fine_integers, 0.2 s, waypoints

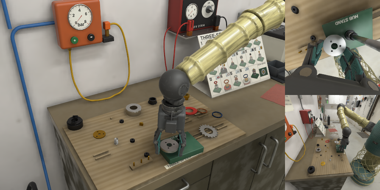R 593 -128 69, 0 0 -100, -86 -51 0, 61. Camera 251 449 654, 53 -68 -51, -78 -62 1
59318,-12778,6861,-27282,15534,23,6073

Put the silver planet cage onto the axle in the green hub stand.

59218,-12858,9850,-27243,15595,31,5091
